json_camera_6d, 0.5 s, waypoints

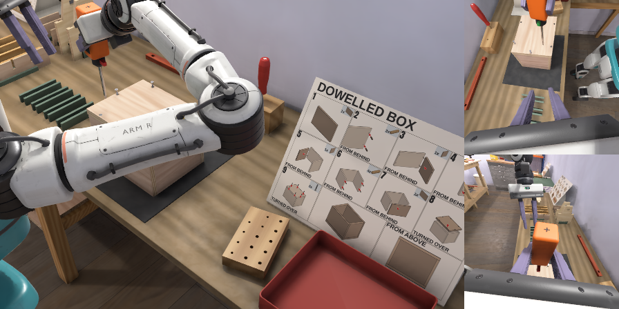R -295 -241 1042, -51 5 86, 77 -41 49, 42. L -448 -239 1166, 39 80 46, -41 60 -69, 37. Base. Camera 812, 1 -76 -65
{"right": {"position": [-0.295, -0.241, 1.042], "rotation": [-0.373, -0.913, -0.168, 0.774, -0.406, 0.487], "gripper": 0.042}, "left": {"position": [-0.448, -0.239, 1.166], "rotation": [0.822, -0.080, -0.563, -0.414, 0.595, -0.689], "gripper": 0.037}, "base": [0.000, 0.000, 0.000]}

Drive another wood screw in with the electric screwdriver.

{"right": {"position": [-0.281, -0.275, 1.080], "rotation": [-0.376, -0.913, -0.160, 0.773, -0.404, 0.489], "gripper": 0.032}, "left": {"position": [-0.448, -0.238, 1.168], "rotation": [0.822, -0.081, -0.563, -0.414, 0.594, -0.689], "gripper": 0.037}, "base": [0.000, 0.000, 0.000]}
